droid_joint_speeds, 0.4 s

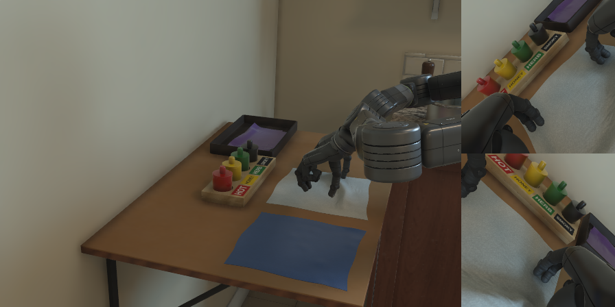R joints 67 32 -80 113 -145 81 -111, 459 -49 915, 0 0 -100, 98 20 0, 58, tips 15 12 124, 23 86 125, 6 84 125, -10 40 62, -21 40 56. L joints 88 49 -99 123 46 -67 74, 443 137 948, 0 0 -100, -98 20 0, 50, tips 15 -14 124, 23 -79 125, 6 -79 125, -10 -40 66, -21 -39 59. Torso joints 325. Base. Camera 145 1395 1531, 37 -86 -36, -92 -40 1

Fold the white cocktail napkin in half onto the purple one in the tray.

[0.00, 0.00, 0.00, 0.00, 0.00, 0.00, 0.00, 0.20, 0.000, -0.015, 0.000, 0.000, 0.003, 0.000, 0.000, 0.011, -0.001, 0.000, 0.000, 0.007, -0.002, 0.000, 0.006, 0.00, 0.00, 0.00, 0.00, 0.00, 0.00, 0.00, 0.48, 0.000, 0.000, 0.000, 0.000, 0.000, 0.000, 0.000, 0.000, 0.000, 0.000, 0.000, 0.000, 0.000, 0.000, 0.000, 0.000, 0.000, 0.000, 0.000]
